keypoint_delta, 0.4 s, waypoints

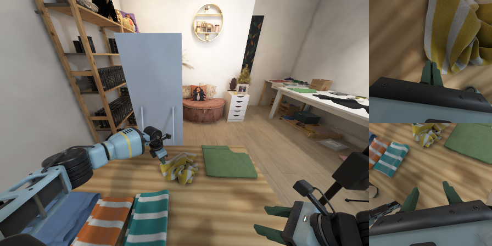R 226 402 172, -42 76 50, 77 0 64, 61. L -124 541 522, 15 98 11, 57 0 -82, 3. Base. Head 17 29. Camera 872, 0 48 88, 100 0 0

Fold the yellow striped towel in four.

R500500500500501501501501500 L515452487491500521489492531 B500500500
